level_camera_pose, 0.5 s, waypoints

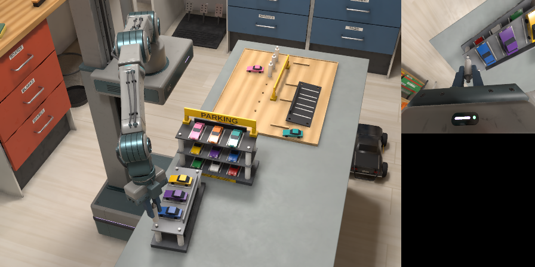R -173 1062 850, 13 98 -12, 68 0 73, 17. Base. Camera 2041, -3 67 74, 100 4 0
R457766462513598488568500573017 B500500500

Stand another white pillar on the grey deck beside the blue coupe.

R457770463513599489568500573000
